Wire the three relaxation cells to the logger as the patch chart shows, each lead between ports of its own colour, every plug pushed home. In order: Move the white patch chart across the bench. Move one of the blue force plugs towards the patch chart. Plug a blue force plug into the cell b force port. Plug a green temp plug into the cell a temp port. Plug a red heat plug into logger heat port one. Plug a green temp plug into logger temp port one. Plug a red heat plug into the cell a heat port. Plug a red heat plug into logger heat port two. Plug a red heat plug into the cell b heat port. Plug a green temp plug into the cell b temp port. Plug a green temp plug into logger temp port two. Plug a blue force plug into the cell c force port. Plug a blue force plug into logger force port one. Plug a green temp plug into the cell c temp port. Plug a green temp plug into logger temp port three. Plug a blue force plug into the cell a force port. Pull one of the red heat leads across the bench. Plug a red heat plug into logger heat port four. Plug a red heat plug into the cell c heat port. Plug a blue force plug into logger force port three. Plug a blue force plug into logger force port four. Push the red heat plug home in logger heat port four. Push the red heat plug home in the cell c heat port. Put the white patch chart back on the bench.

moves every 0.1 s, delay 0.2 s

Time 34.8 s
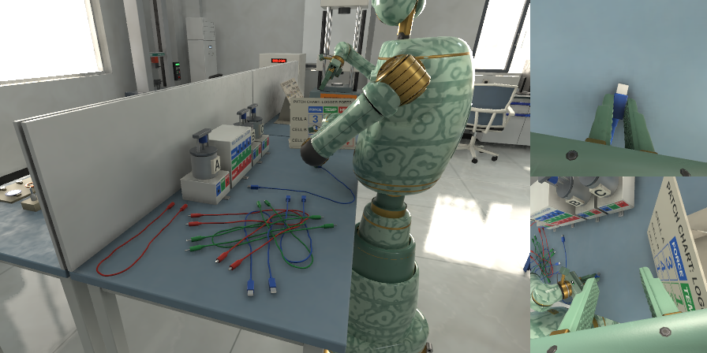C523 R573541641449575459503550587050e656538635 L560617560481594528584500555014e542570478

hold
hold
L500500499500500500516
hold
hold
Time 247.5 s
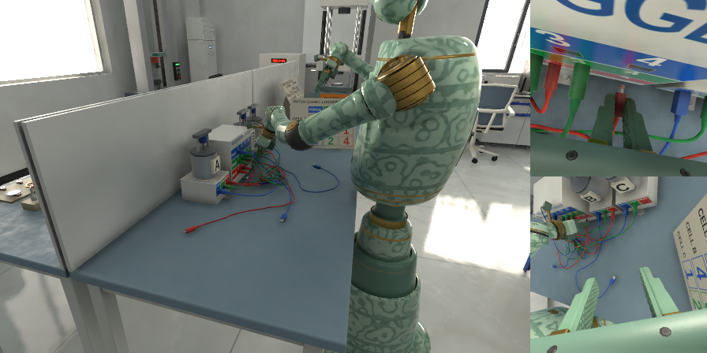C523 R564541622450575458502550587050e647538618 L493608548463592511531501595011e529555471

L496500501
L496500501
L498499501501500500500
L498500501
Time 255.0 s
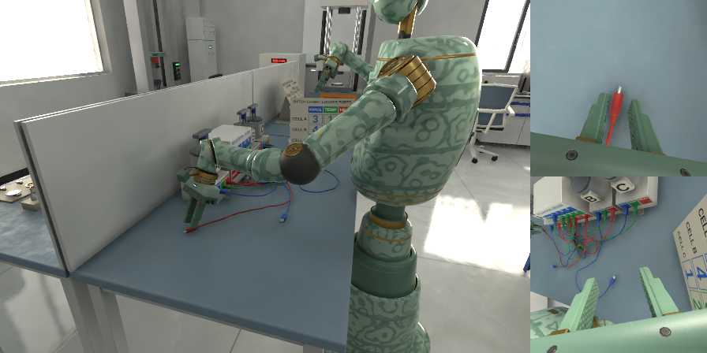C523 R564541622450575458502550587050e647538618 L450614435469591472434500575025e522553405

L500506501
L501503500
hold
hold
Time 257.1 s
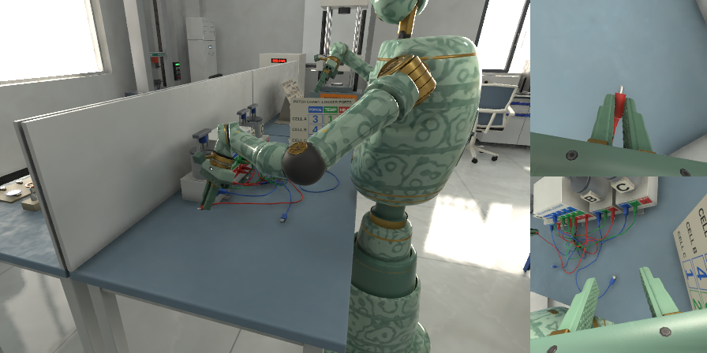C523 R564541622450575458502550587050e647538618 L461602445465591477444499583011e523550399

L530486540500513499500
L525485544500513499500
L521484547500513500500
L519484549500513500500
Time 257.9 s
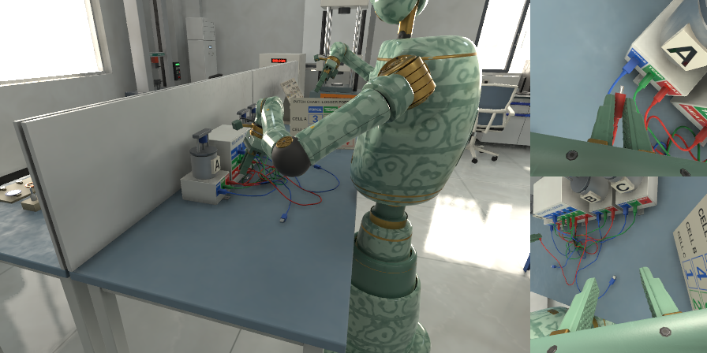C523 R564541622450575458502550587050e647538618 L485589481458591491480500598011e517551415

L519483548501513500500
L521483547501513500500e497495540
L522483547500513499500e500495541
L524483546500513500500e502493540
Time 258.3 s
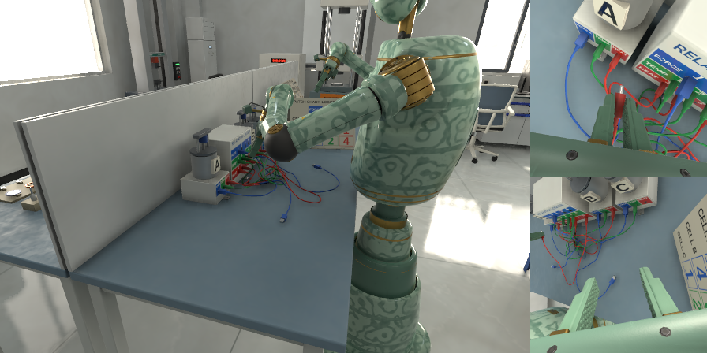C523 R564541622450575458502550587050e647538618 L492582503457590500500500600011e513548432

L526484544501513500500e504492538
L525485538501512500500e505493533
L522487532500510500500e506494529
L515491523500507500500
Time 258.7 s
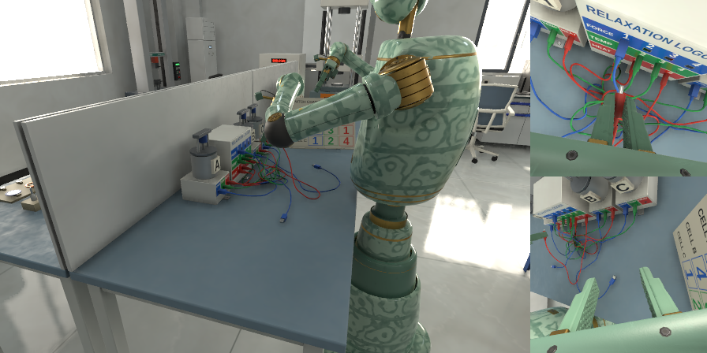C523 R564541622450575458502550587050e647538618 L502575523459591508519500598011e514545450

L510495514501504500500
L505497506501502500500
hold
L500499500
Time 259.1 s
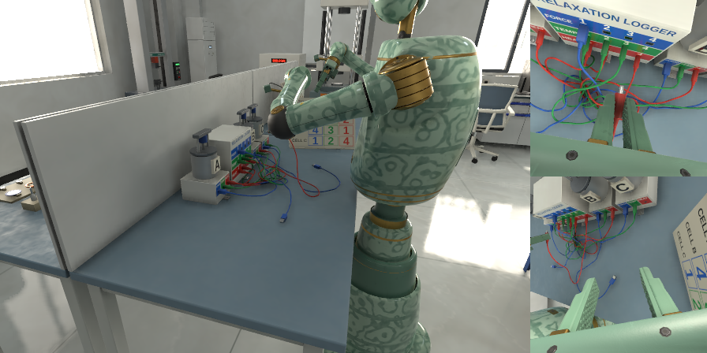C523 R564541622450575458502550587050e647538618 L509571534460591512530500595011e516543459

hold
hold
B500496500
B500490500
B500484500
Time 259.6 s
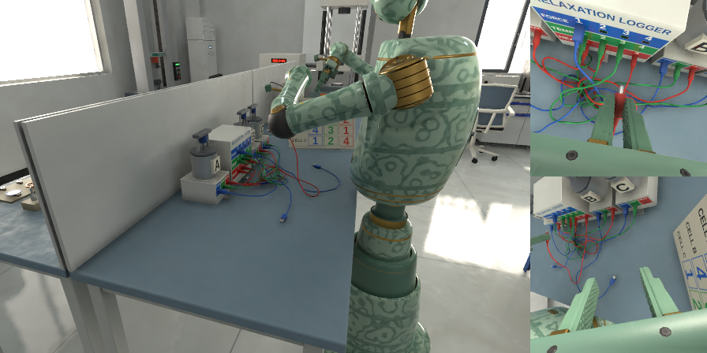C523 R564541622450575458502550587050e647538618 L509570534460591513530500595011e516543460

B500478500
B500472500
B500466500
B500462500
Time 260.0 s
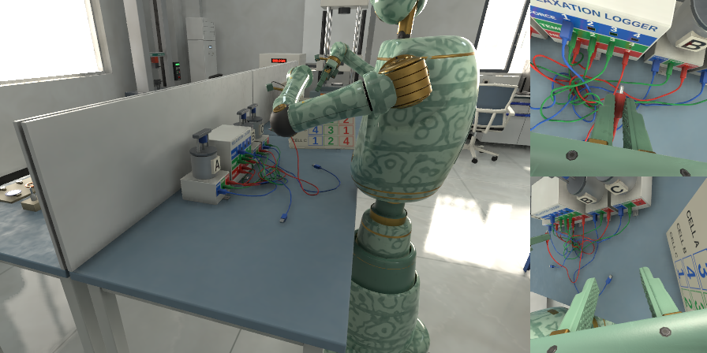C523 R566541628450575458502550587050e649538624 L511570540460591513530500595011e518543466

L501500501 B501458500
B501455500
B500454500
B500453500
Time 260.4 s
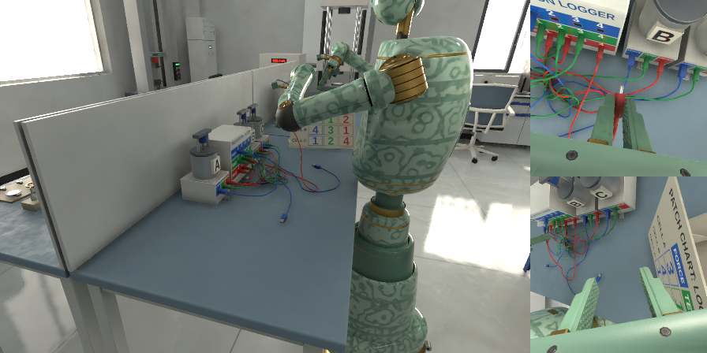C523 R571541643450575458502550587050e654538639 L516570556460591513530500595011e523543481

B500453500
B500454500
B500457500
B500461499
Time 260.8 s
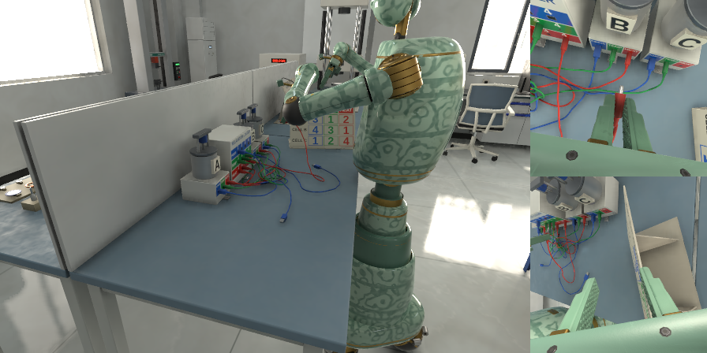C523 R577541663450575458502550587050e660538659 L523570575460591513530500595011e529543501

B500465499
B500470500
B500475500
B500482500
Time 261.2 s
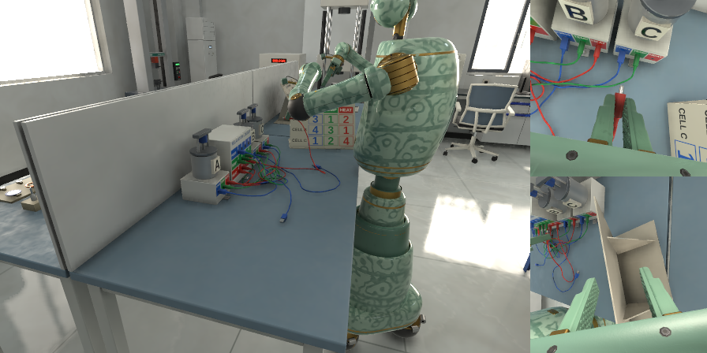C523 R583541679449575458502550587050e666538675 L528571592460591513531500595011e534543517

B500489500
B500495500
hold
hold
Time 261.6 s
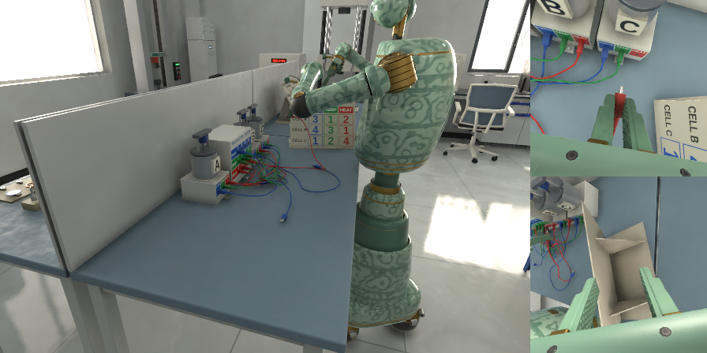C523 R585541687449575458502550587050e668538683 L531571600460591513531500595011e537543525

hold
hold
L499504502
L498511504
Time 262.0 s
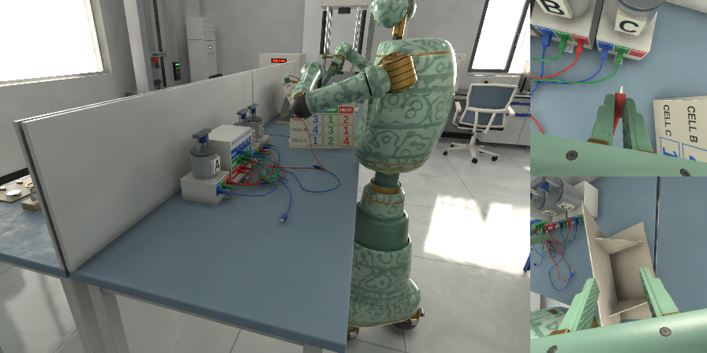C523 R585541687450575458502550587050e668538683 L531571600460591513531500595011e537543525

L496520507
L494528511
L492536514500500499500
L491540516
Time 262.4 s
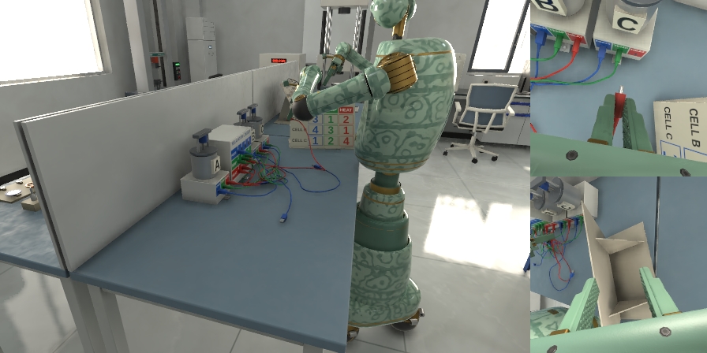C523 R585541687450575458502550587050e668538683 L529575602460591513530500595011e539546526

L490540515501501500500
L489538514
L487534512
L486529510
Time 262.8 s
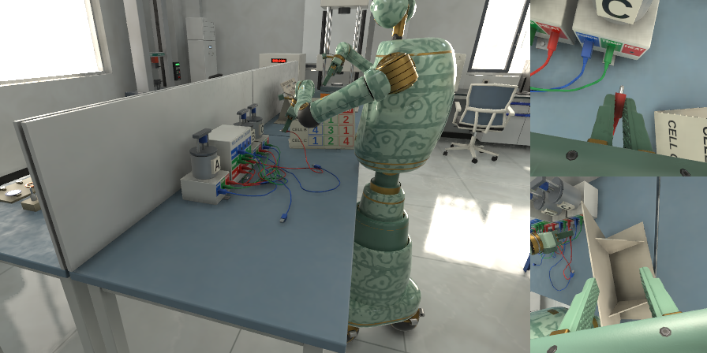C523 R585541687450575458502550587050e668538683 L526592608461591512531501595011e545553530

L485522507501500500500
L485515505
L487509504
L491504503
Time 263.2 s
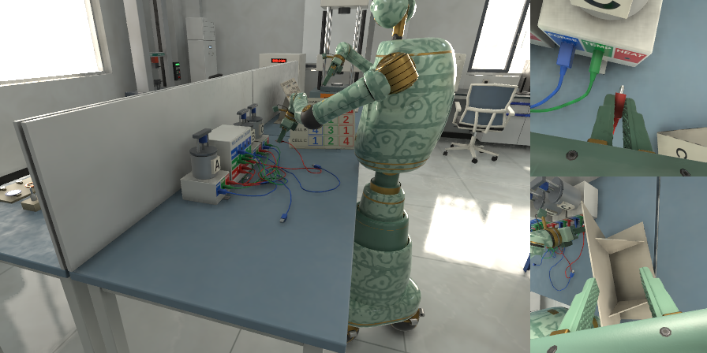C523 R585541687450575458502550587050e668538683 L520605612461591512531500595011e548555533

L495501502
L497500501
hold
hold
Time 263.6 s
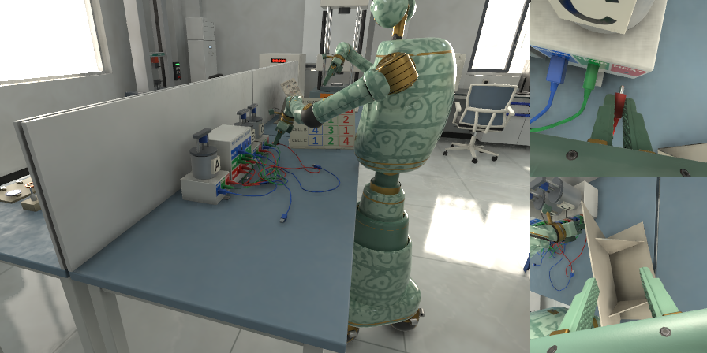C523 R585541687450575458502550587050e668538683 L515608614461591513531500595011e548554535

hold
L499499500
L498499500
L496499501499500501500
L495500501
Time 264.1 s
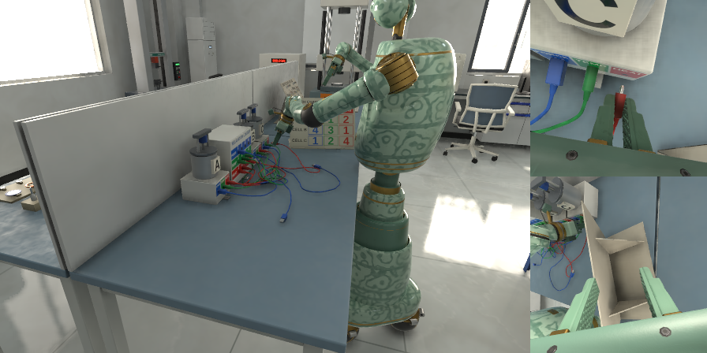C523 R585541687450575458502550587050e668538683 L515608614461591513531500595011e548554535

L495500501
L496499501
L496499501
L497499502
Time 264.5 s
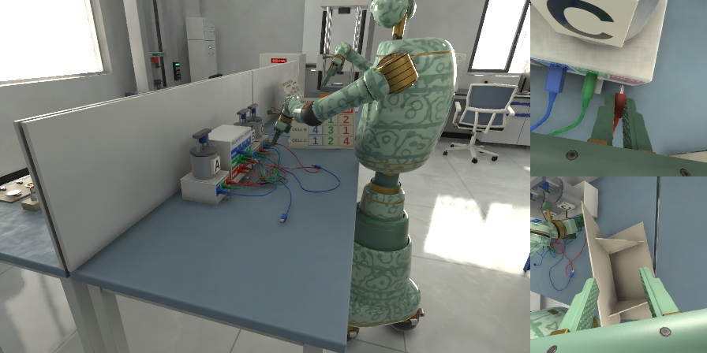C523 R585541687450575458502550587050e668538683 L513608614460591512531501595011e548553537

L498499501
L498500501
hold
hold
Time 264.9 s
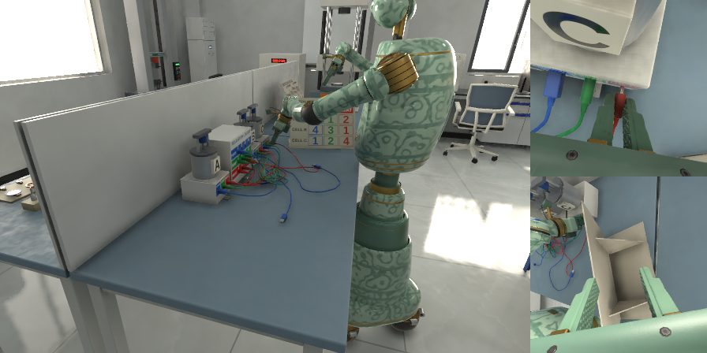C523 R585541687450575458502550587050e668538683 L511608615460591512531501595012e548552538

L498500500
L497500501
L495500501
L493500502
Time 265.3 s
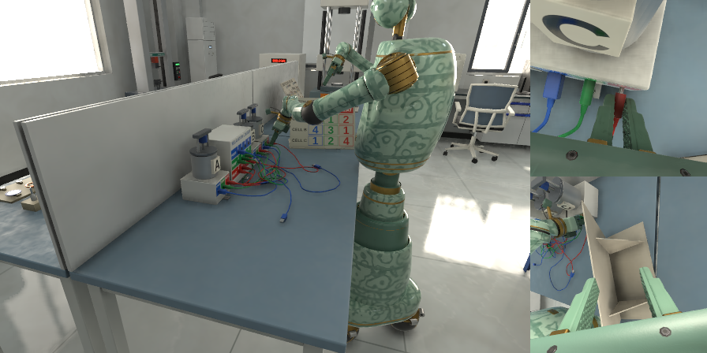C523 R585541687449575458502550587050e668538683 L511608615460591512531501595012e549552538

L491500503
L491500503
L492500503
L493500502
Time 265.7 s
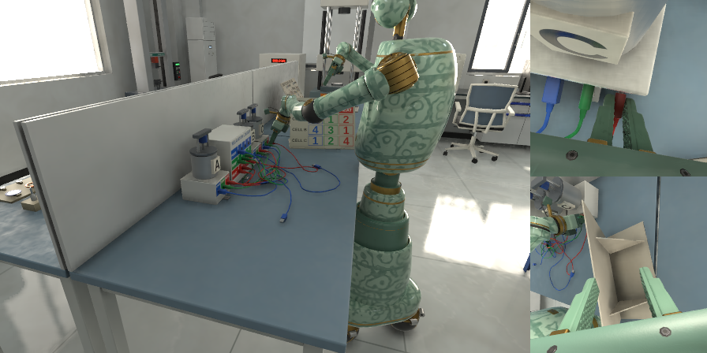C523 R586541687449575458502550587050e668538683 L509608615461591511531501595012e549551539

hold
hold
L497500501
L501500499
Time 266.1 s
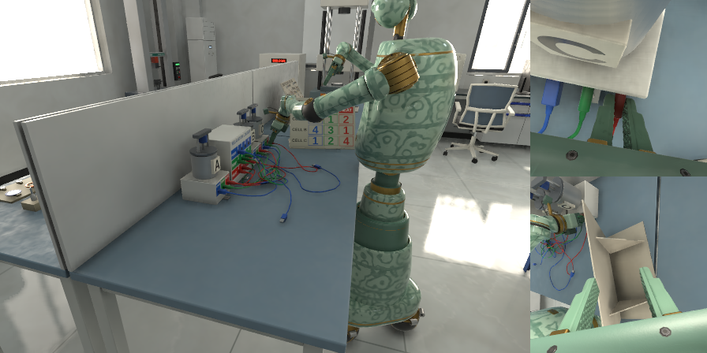C523 R586541687449575458502550587050e668538683 L509608615462592511531501595012e549550540

hold
hold
hold
hold
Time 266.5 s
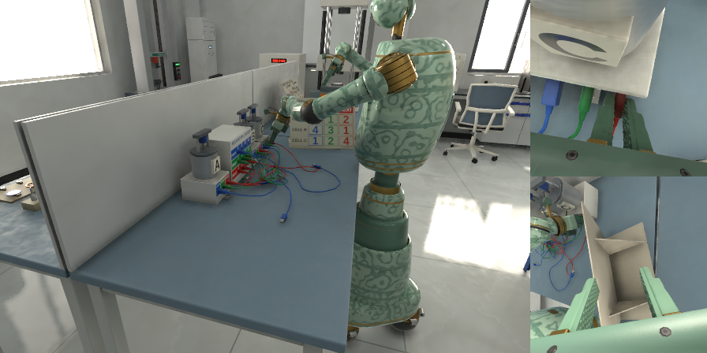C523 R585541687450575458502550587050e668538683 L509608615460591512531501595012e548551539

hold
hold
L502500499
hold
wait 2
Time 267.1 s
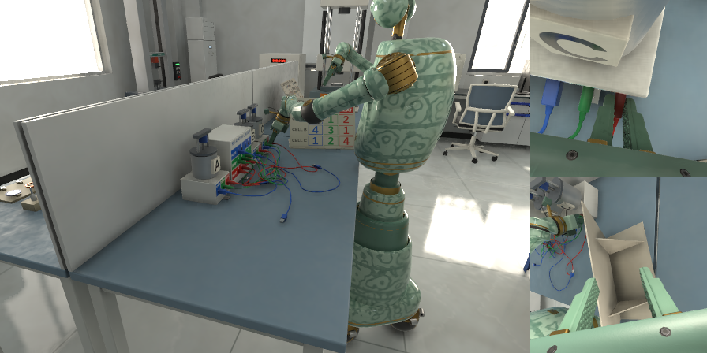C523 R585541687450575458502550587050e668538683 L509608615460591512531501595012e549551538

L503500500500500500518
hold
L501499499
hold
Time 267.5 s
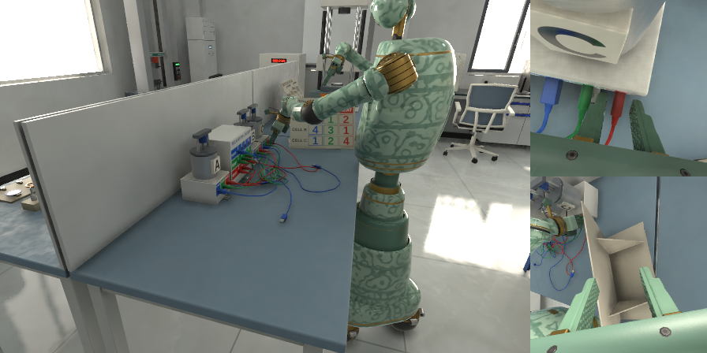C523 R585541687450575458502550587050e668538683 L510608616460591512531501595030e549552538

L500498499
L503495499
L506489497e495497495
L509483494
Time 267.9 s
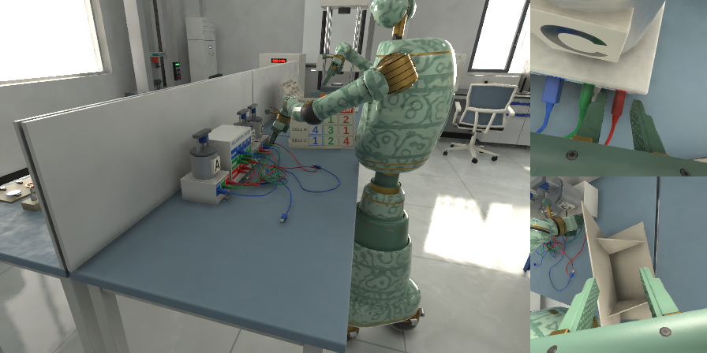C523 R585541687450575458502550587050e668538683 L510607615460591512531501595030e549552538

L512481488499498500500
L514483479499495500500
L514488468500492500500
L514493457500488499500
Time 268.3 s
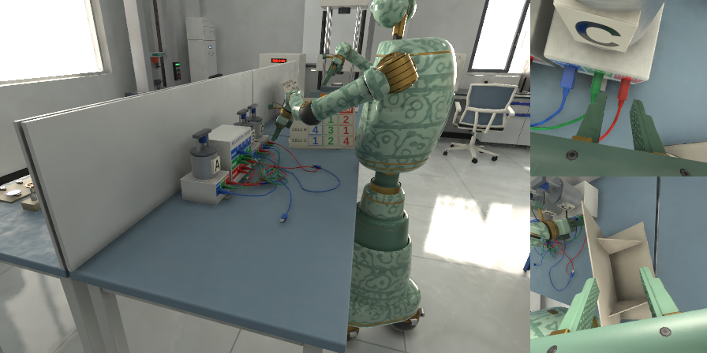C523 R585541687450575458502550587050e668538683 L515601612459591511529501596030e546551534

L514498450499486499500
L513501447499485500500e497515463
L513502446499485500500
L512502445499485500500
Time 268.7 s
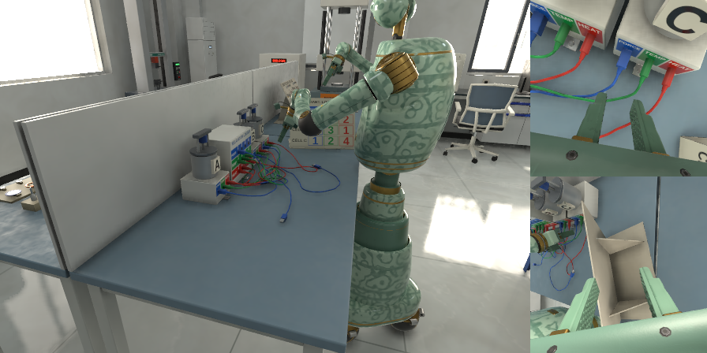C523 R585541687450575458502550587050e668538683 L521598593458591505512501599030e544558521

L509501445499484500500
L505501444499484499500
L500502445499484499500
L496502445499484500500e494488456
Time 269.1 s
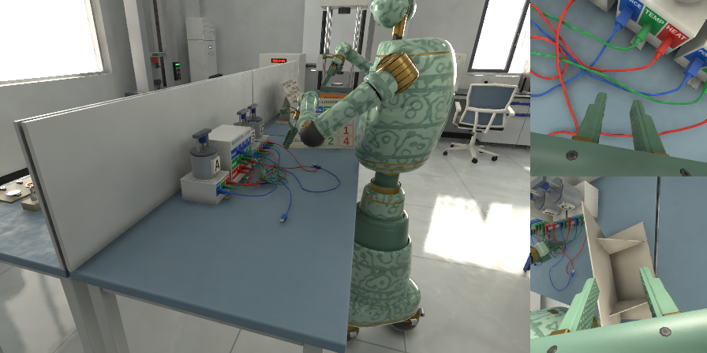C523 R585541687449575458502550587050e668538683 L525598570458591496490500600030e544563504

L493502444499484500500e494482454
L492502444499485500500
L492502444500485499500
L492501444500484499500
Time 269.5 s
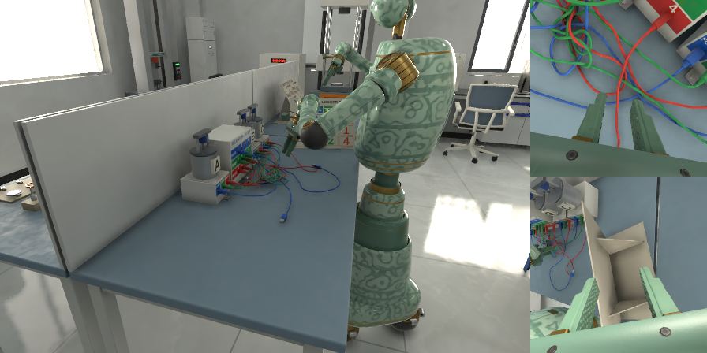C523 R585541687449575458502550587050e668538683 L524599546460591486468500595030e542559484

L492501444499484500500
L492501445499485500500
L492501446500485500500
L492501446500485500500e521488463
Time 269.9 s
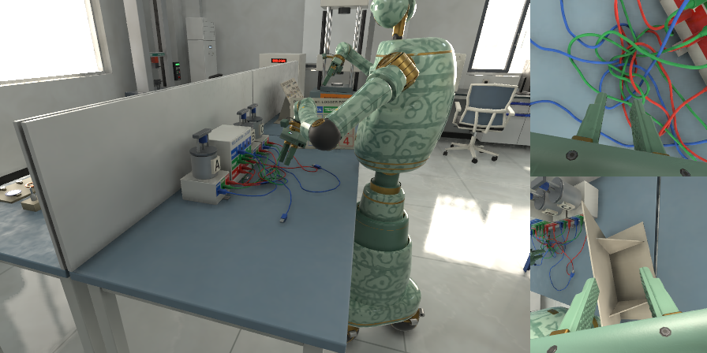C523 R585541687449575458502550587050e668538683 L520600522464591478447500585030e546553465

L493501445499485500500e522487465
L494501446499485500500
L495501446500485500500
L498501446500485500500
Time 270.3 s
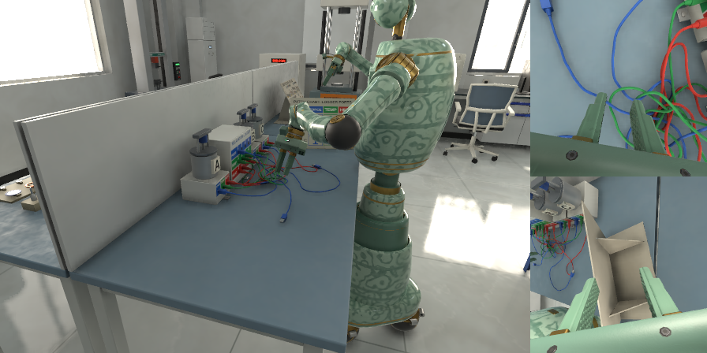C523 R585541687449575458502550587050e668538683 L517600498470591470430500571030e555546448

L500501445500485500500
L501501446500485500500
L501501448500486500500
L501503452500487500500
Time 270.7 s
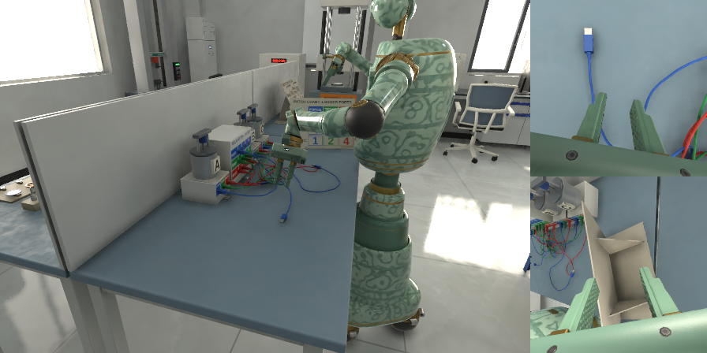C523 R585541687449575458502550587050e668538683 L516601475478591464415500553030e564535435

L500506459500489500500
L500509470500492500500
L500509482500495500500
L501508492
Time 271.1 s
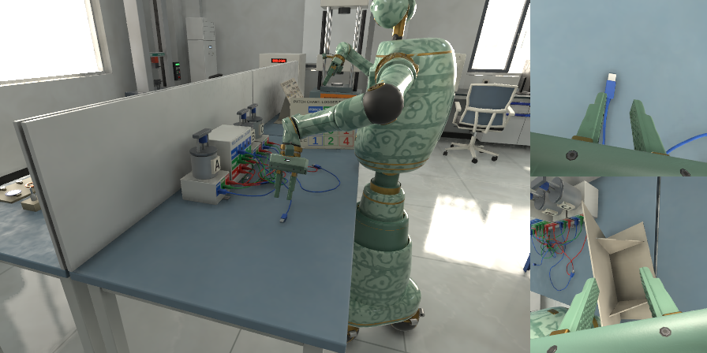C523 R585541687449575458502550587050e668538683 L517603455485591461407500537030e570524429

L501506498
hold
hold
hold
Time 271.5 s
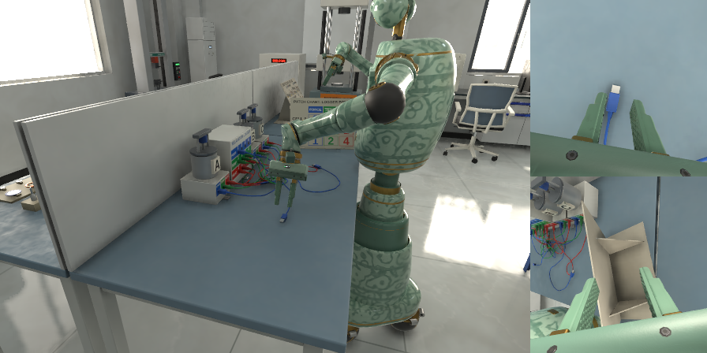C523 R585541687450575458502550587050e668538683 L517606452486591461406500534030e571524428

hold
hold
L499499501
hold
L500500500500499500500
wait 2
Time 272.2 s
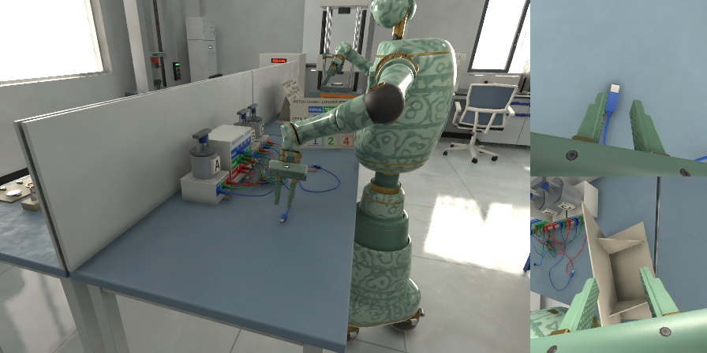C523 R585541687450575458502550587050e668538683 L517606452486591461406500535030e571524429

L501502500500500500497
L502506500
L503512499501500500500
L503516499
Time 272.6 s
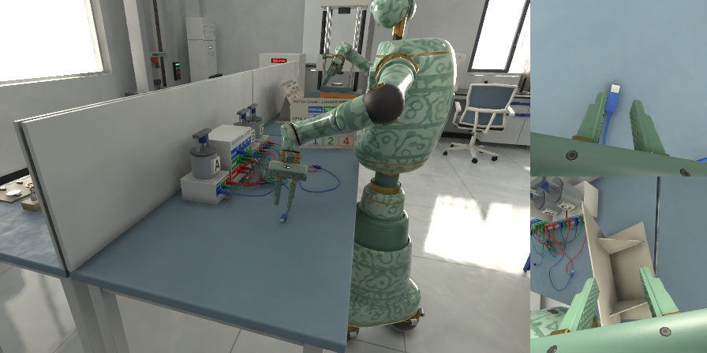C523 R585541687450575458502550587050e668538683 L517607452486591460406500534027e571524429

L503516499
L501514500
L501512500
L501509500
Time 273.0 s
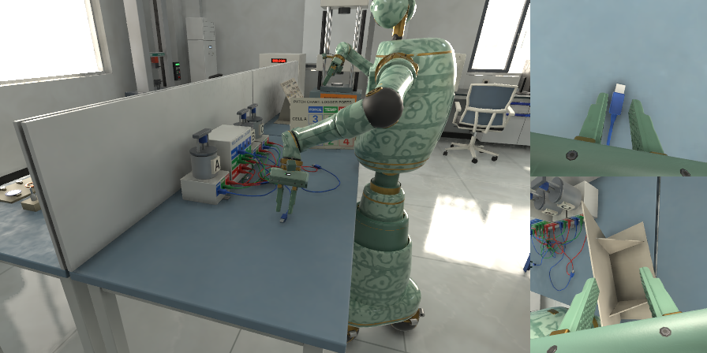C523 R585541687450575458502550587050e668538683 L518613452486591461406500534027e571527429

L500506500
L500503500
hold
L500500500
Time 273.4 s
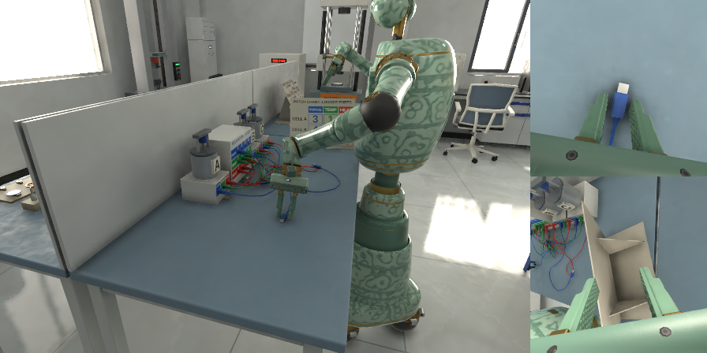C523 R585541687450575458502550587050e668538683 L518617452486591461406500534027e570529430

hold
hold
L500500500501500500473
hold
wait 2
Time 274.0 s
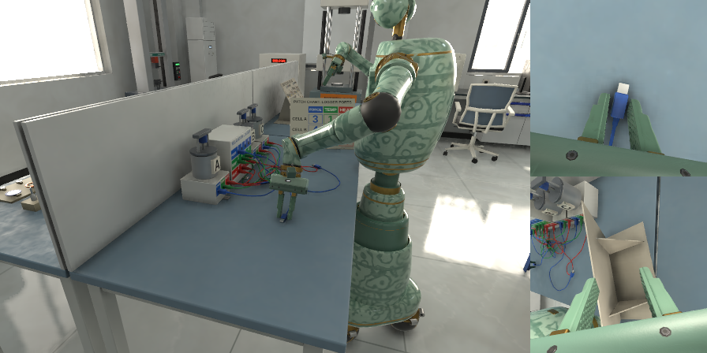C523 R585541687450575458502550587050e668538683 L518617452486591462406500534014e570529430

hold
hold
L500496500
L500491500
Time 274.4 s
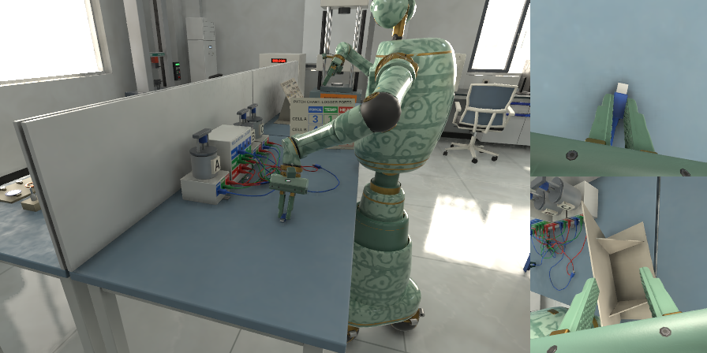C523 R585541687450575458502550587050e668538683 L518617452486591462406500534014e570529430

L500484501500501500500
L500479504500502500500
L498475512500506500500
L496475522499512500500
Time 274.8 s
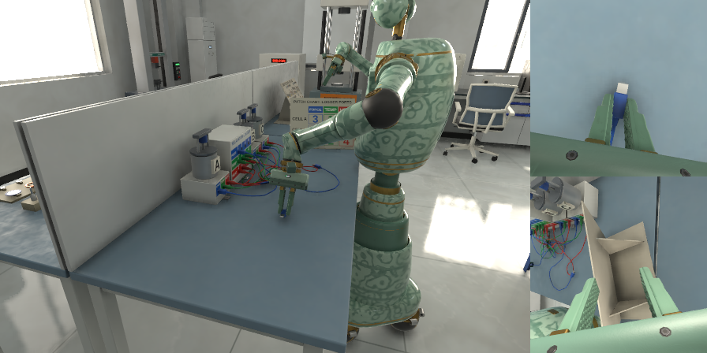C523 R585541687450575458502550587050e668538683 L518612452486591462406500535015e571527429

L493477533499518500500
L491479542500522500500
L490478546500524500500
L490477547500526500500
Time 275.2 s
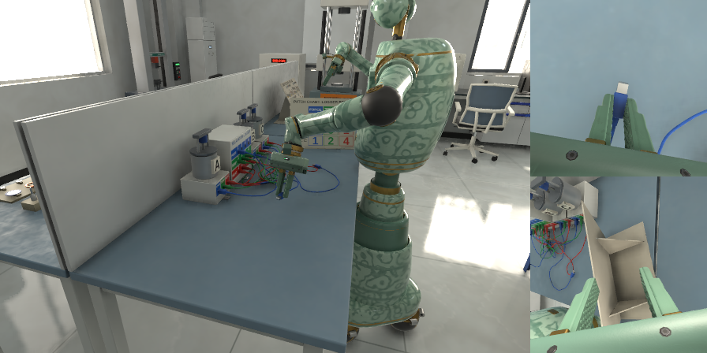C523 R585541687450575458502550587050e668538683 L515602464478591465416500554014e570525429

L490475547500526500500
L491473546500526500500
L491472545500526500500
L491472545500526500500
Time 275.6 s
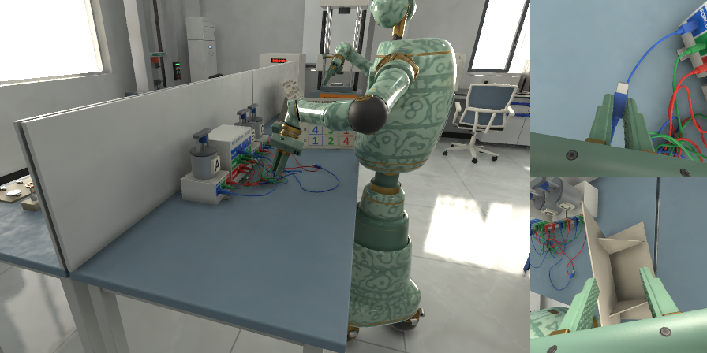C523 R585541687450575458502550587050e668538683 L511592484467591476442500582014e565531434

L492473546500526500500
L492475546500526500500
L492482547500526500500
L492490548501525500500
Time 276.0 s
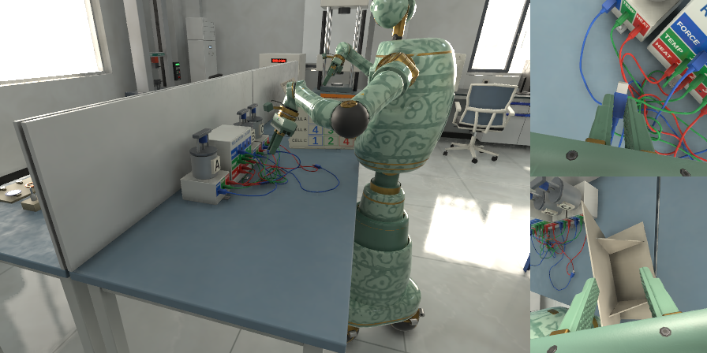C523 R585541687450575458502550587050e668538683 L507580504461591491478501598014e556536441

L491500547501524500500
L490509545500523500500
L488516537500518500500
L485519528501512500500
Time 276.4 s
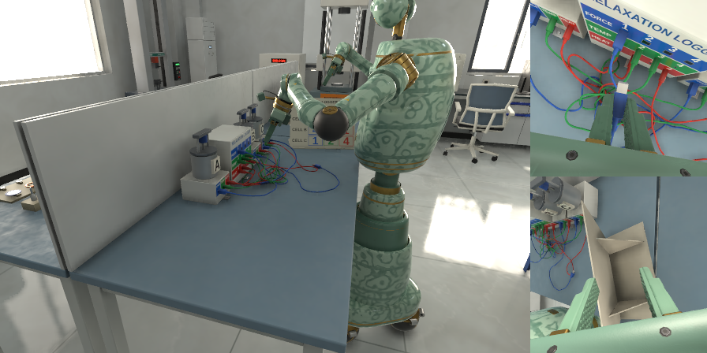C523 R585541687450575458502550587050e668538683 L503577525461592506516501599014e547542453

L484520518501506501500
L484517509501502501500
L487512504
L490507502
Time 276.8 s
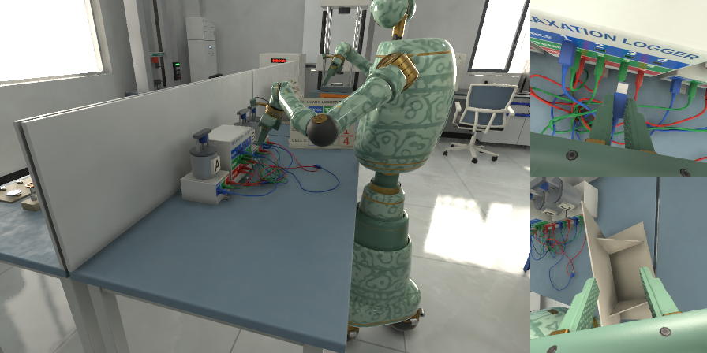C523 R585541687450575458502550587050e668538683 L496585536462592512532501595014e544549464

L493504501
L496501501
hold
hold
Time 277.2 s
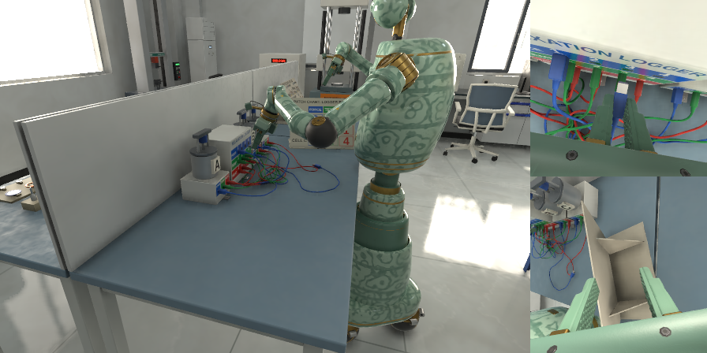C523 R585541687450575458502550587050e668538683 L492588537462592512532500595014e544551466

L500500499
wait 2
L499500500
L498500501
L497500503499500500500
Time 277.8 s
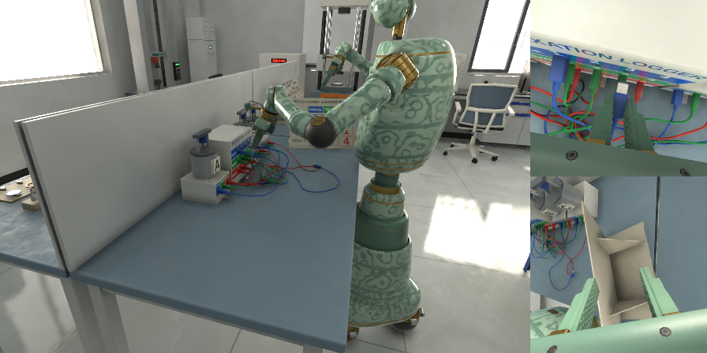C523 R585541687450575458502550587050e668538683 L492588537462592512531500595014e544552467

L496501503
L495501502499499500500
L496500502
L496499502
